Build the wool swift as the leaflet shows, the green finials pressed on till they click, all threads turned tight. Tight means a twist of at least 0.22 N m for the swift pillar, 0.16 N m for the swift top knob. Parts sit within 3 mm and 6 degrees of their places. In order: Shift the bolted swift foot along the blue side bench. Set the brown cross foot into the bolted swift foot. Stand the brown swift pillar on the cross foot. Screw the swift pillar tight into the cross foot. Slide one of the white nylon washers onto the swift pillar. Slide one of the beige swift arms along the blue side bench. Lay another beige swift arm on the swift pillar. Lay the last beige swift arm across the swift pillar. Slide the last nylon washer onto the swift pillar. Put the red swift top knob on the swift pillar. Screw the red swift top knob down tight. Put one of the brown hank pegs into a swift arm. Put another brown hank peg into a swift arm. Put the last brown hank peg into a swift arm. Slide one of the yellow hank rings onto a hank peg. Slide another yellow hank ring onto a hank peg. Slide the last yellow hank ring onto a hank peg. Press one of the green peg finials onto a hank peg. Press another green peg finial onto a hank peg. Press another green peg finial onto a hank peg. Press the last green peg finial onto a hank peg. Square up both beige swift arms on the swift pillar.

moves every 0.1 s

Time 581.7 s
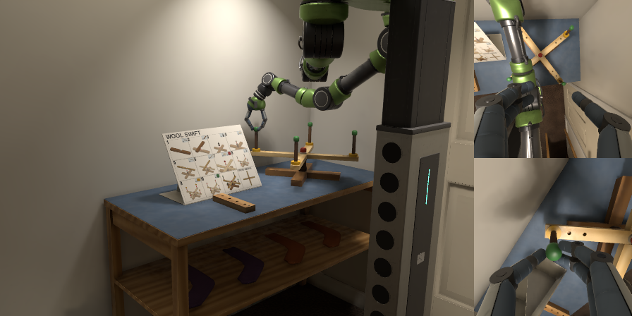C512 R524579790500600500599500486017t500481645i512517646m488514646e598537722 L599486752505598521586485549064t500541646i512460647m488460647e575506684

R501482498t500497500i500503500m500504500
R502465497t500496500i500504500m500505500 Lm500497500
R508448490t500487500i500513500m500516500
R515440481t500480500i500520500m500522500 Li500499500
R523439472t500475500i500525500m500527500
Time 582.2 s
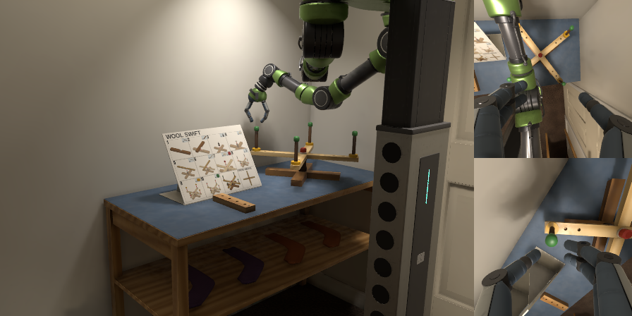C512 R526566788500600500599500485043t500469645i512529646m488528646e598537722 L599486752505598521586485549080t500549645i512453647m488452646e576506684

R527443467i500519500
R527453468t500490500
R523463473m500505500
R515477481
R508487489
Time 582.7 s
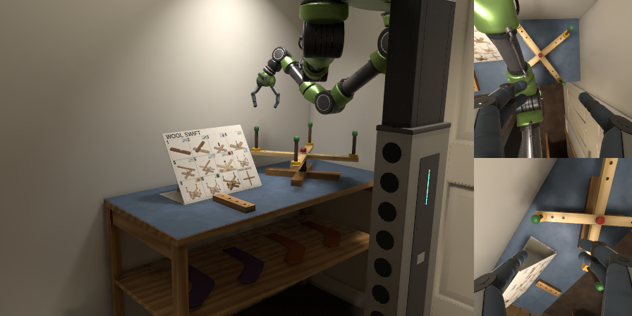C512 R535549777499600500599501485079t500451645i512547646m488548647e600541720 L599486752505598521586485549080t500549645i512452647m488452647e575506684

hold
hold
hold
hold
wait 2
R509503507505490499500t500505500i500496500m500496500 L488507488502504498500t500495500i500504500m500504500
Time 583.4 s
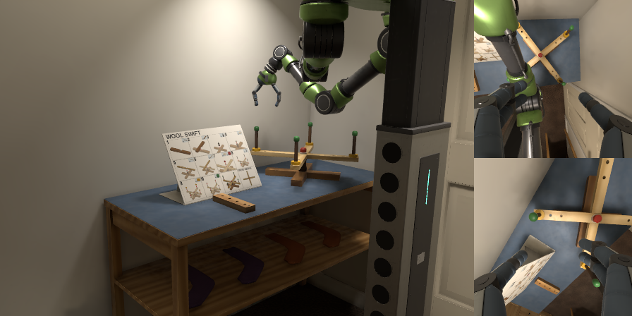C512 R536547776500600500599500485079t500451645i512547646m488548647e600541720 L599486752505598521586485549080t500549645i512452647m488452647e575506684

R518506515510479497500i500495500m500495500 L475515478504508496500i500505500m500505500
R528511524515468495500t500505500i500495500m500495500 L461524468506512493500t500495500m500505500
R532515528519461494500t500504500i500495500m500495500 L454529461506514492500t500495500i500505500m500505500
R534519530521458492500t500504500i500497500m500498500 L450532457507515491500i500502500m500502500
R533521530523457490500t500502500m500497500 L449533454507516491500i500503500m500503500
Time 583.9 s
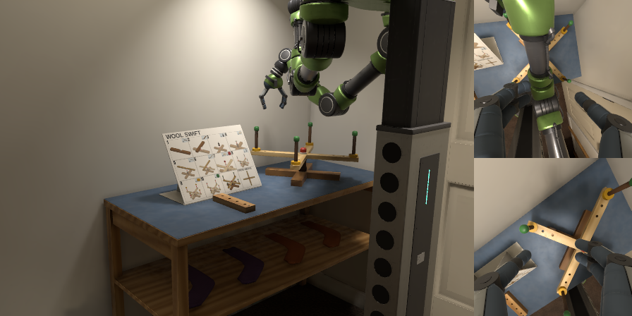C512 R546552785503598519597493523067t500458645i512541646m488542647e605544721 L586494742516595526590475535067t500542645i512458647m488458647e562521679

R532524529524456489500t500504500i500497500m500497500 L449534454507516491500t500496500i500503500m500503500
R529526527525456487500t500501500i500499500m500498500 L449536453507516491500t500499500i500501500m500501500
R528527524525456486500t500499500 L450538454507516491500
R526528522525457486500t500499500 L451540455507517491500t500501500
R525529518524457486500 L454545459507517491500t500501500
